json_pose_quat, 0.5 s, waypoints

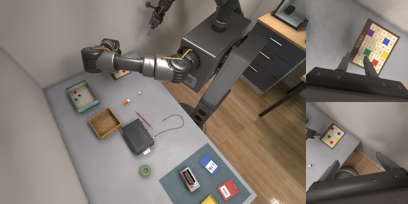R 513 -38 272, 41 21 -89, 58 -81 8, 110. L 560 298 63, 30 0 -95, 1 -100 0, 40. Base. Camera -151 707 969, 30 -39 -87, -74 -67 4
{"right": {"position": [0.513, -0.038, 0.272], "rotation": [0.033, -0.921, -0.309, -0.236], "gripper": 0.110}, "left": {"position": [0.560, 0.298, 0.063], "rotation": [0.000, -0.988, -0.007, -0.152], "gripper": 0.040}, "base": [0.000, 0.000, 0.000]}

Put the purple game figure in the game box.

{"left": {"position": [0.564, 0.299, 0.049], "rotation": [0.000, -0.988, -0.006, -0.154]}}
